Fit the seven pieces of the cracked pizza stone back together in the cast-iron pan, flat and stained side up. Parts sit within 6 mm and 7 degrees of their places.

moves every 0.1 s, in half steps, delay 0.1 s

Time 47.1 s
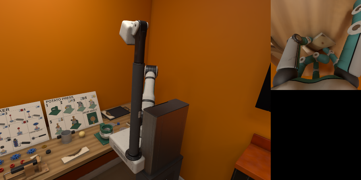C520 R542688605500600500529500596046t500472646i612463629m517526648r481527649l520506593e532562525

hold
R501494497
R501490497
R501482497
R499474498
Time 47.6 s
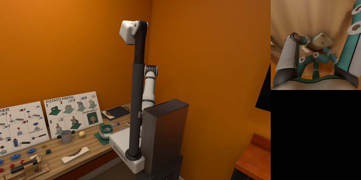C520 R542687605500600500529500596046t500471645i612463629m517526648r481527649l520506593e532561525

R498472496
R499476498
R499484498
hold
hold
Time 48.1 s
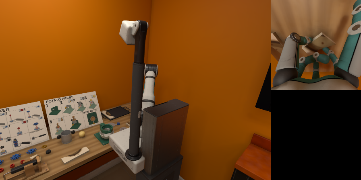C520 R542682605500600501529500596046t500471645i612463629m517526648r481527649l520506593e532559523

R501498497
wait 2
R498482496
R496462495500498500500
R487432490502490499500
R476414484504480498500
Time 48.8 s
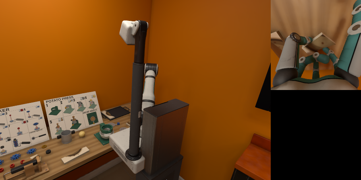C520 R541675604500600501526499597046t500471645i612463629m517526648r481527649l520506593e531556519

R458408472512468497500
R441416464520456496500
R429434461526448495500
R427452462530446494500
R428466463531448491500
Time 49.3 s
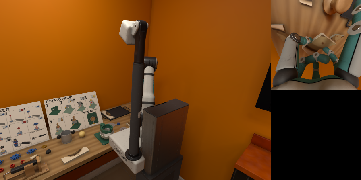C520 R525656596500598520486480597046t500471645i612463629m517526648r481527649l520506593e524541497

R427474466533448490500
R423482468533446490500
R419488467530446489500
R413492470524442485500
R408496474519438483500
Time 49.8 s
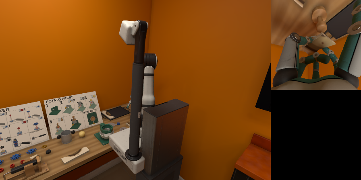C520 R504651588493589545439461569046t500471645i612463629m517526648r481527649l520506593e521536479

R404502480512436482500
R402508483508436479500
R402512490507436480500
R404516493504436479500
R409518502498436481500
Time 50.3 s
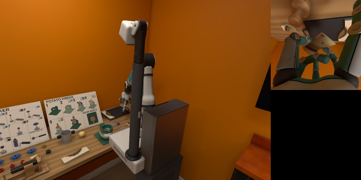C520 R477654584483587546406472518046t500471645i612463629m517526648r481527649l520506593e516536481

R414522508490438482500
R424524515481442482500
R432524518477444482500
R440524523476446484500
R444526526476448484500
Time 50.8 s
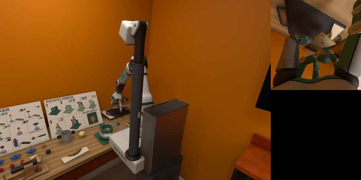C520 R455662588481597517407488464046t500471645i612463629m517526648r481527649l520506593e506544498

R449532528474448485500
R451536532474448489500
R457544536477450492500
R462548538481452495500
R472548532487462499500
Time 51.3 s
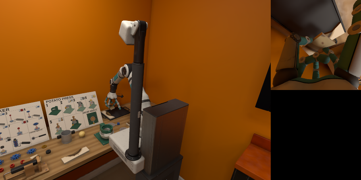C520 R444672596489599491429486431046t500471645i612463629m517526648r481527649l520506593e493564520

R483546520493474503500
R493534509499486503500
R500520504
R501506502
hold
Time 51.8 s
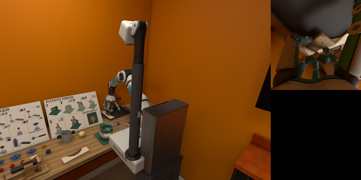C520 R441680599489598486438483423046t500471645i612463629m517526648r481527649l520506593e490572526

hold
R502498499
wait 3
R504498500
hold
R502498499
hold
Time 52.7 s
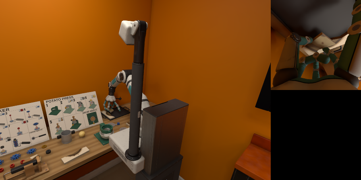C520 R442680599489599487438483424046t500471645i612463629m517526648r481527649l520506593e490572526

hold
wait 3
R505502502493502505500
R509508505489504509500
R508514503492502506500
R503514501
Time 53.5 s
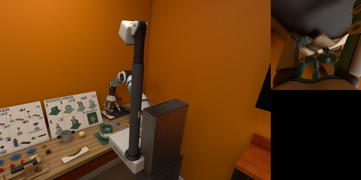C520 R442682600485597482437477426046t500471645i612463629m517526648r481527649l520506593e491575529

R501512497
R501510497
R502506499
R502502499
R502500499t500501503
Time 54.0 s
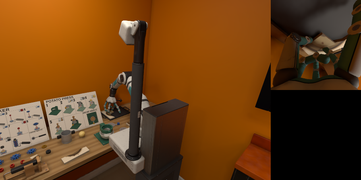C520 R442685600485597482438476425046t500471645i612463629m517526648r481527649l520506593e491577530

Rt500505502
hold
Rt500507500m499497499
Rt500493501m503504500r496505500
Rt500494498m503503499r497504500
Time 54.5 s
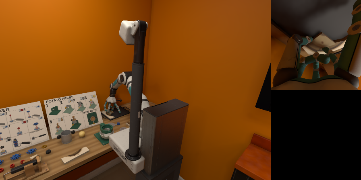C520 R442685600485597482438476425046t500471649i612463629m517525648r482527649l520506593e491577530

Rm503503499r497503499
Rt500494498m504504500r497504500
Rt500494498m504506501
Rt500490500r499502501
Rt500487501
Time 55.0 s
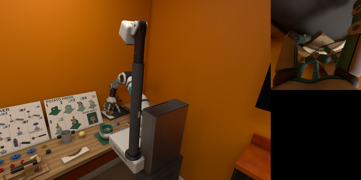C520 R442685600485597482438477425062t500462646i612463629m522531648r477533648l520506593e491577530

Rt500488502r500499500
Rt500487503
hold
hold
R504504498498500501500t500494502
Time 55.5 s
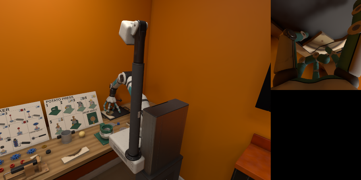C520 R442684600486597482438477425069t500452647i612463629m523533648r477532649l520506593e491576530

Rt500497502
R502506499t500500502
R497506493t500503501
R490506487t500504499
R485508485t500505497
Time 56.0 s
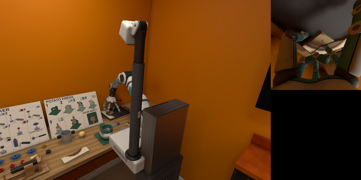C520 R441684599486597482437478425067t500456648i612463629m523533648r477532649l520506593e490576529

R485506485t500503497
R487502484t500500497
R487500486t500496499
R492500491t500495501
R495500493t500495503
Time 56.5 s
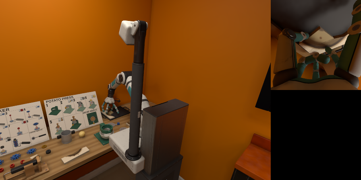C520 R438685596486597482437477426068t500454645i612463629m523533648r477532649l520506593e489576528

Rt500501503
Rt500505503
R501500497t500505503
R502496499t500506502
R501486497t500506500
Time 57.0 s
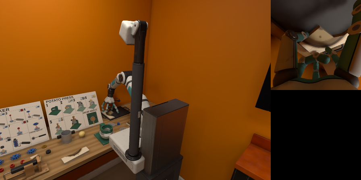C520 R438684597486597482437477426068t500454650i612463629m523533648r477532649l520506593e489575528

R502476495t500506497
R508468494500506500500t500500497
R521466493504514500500t500496497
R543460493513526501500t500495497
R561454491522538501500t500500499m501501499r500501499
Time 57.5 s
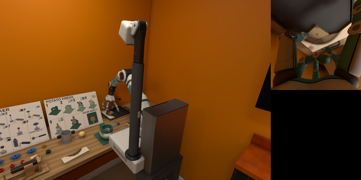C520 R442677596484598488430480432069t500452646i612463629m523533648r477532649l520506593e493567523

R568454491528544505500t500504500r499501499
R567460493532544508500r499501499
R564464497534542509500t500503501m501501499r499501499
R565466498535542511500
R566468502533544512500t500501500
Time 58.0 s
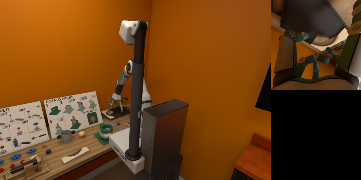C520 R459666596478595524409489460068t500456647i612463629m524534647r476533647l520506593e506547505

R570468507530546513500m501500500
R580466514523550514500
R589464520514556513500
R594466532503560518500
R593470540494562522500
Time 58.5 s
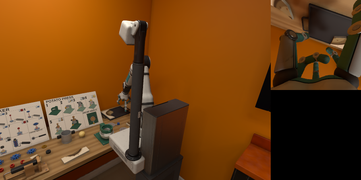C520 R483657603485586549403477511068t500457647i612463629m525534647r476533647l520506593e514541494

R588476547485562520500
R580484550476558515500
R570494551470552511500
R559500551465546509500
R552508550461544506500
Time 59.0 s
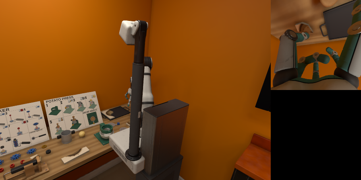C520 R501654615494594533422475557068t500457647i612463629m525534647r476533647l520507593e517546506

R548516551460542504500
R547532554463542501500
R545548555468540501500
R539566544476534499500
R528576534485526500500
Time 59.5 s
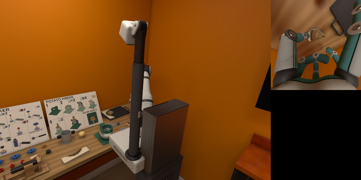C520 R513665628500600503449498586068t500457647i612463629m525534647r476533647l520507593e519567531

R515570520494516501500
R506556508500508500500
R503538501
R502524499
R500510500
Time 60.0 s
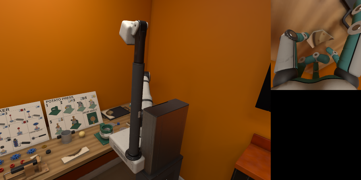C520 R515679631500600500456500590068t500457647i612463629m525534647r476533647l520507593e520577537

hold
hold
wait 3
R498496496
hold
hold
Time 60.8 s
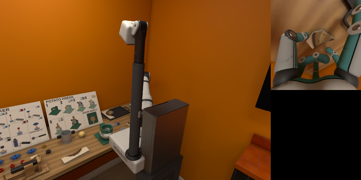C520 R515680631500600500456500590068t500457647i612463629m525534647r476533647l520507593e520577537

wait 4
R501504497
R501512497
R500522496
R498528496
R499526498
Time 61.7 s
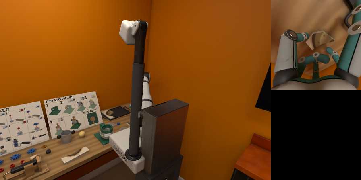C520 R515683631500600500456500590068t500457647i612463629m525534647r476533647l520507593e520579538

R500520500
R501512497
R501506497
R501502497
hold
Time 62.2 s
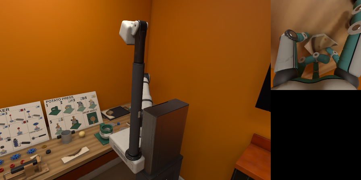C520 R515688631500600500456500590068t500457647i612463629m525534647r476533647l520507593e520580539

hold
hold
Rt500510500m497496501r503496501
hold
Rt500509500m497496501r503496501
Rm496495500r504494499
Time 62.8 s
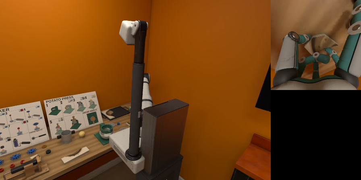C520 R515688631500600500456500590057t500466647i612463629m523531648r478530648l520507593e520580539

Rt500504500m496494499r504494499
Rt500505500m496494499r504493499
Rt500506499m496493499
Rt500507498m496493498
Rt500507496m496492497r503495498
Rm496491497
